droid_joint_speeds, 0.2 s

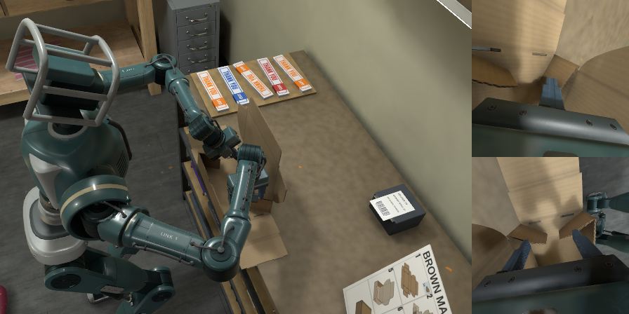R joints 89 46 -85 105 90 -93 -31, 455 -189 899, 2 1 -100, -100 1 -2, 83. L joints 81 17 -88 105 47 -89 -3, 498 -3 876, 57 -2 -82, 82 -1 57, 0. Torso joints 311. Base. Camera 89 -892 2039, 27 58 -77, 93 -36 5

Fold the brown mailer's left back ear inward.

[0.00, 0.00, 0.00, 0.01, 0.00, 0.00, 0.00, 0.24, 0.16, -0.24, -0.04, -0.34, 0.05, -0.03, -0.04, 1.00, 0.002, 0.000, 0.000, 0.00]
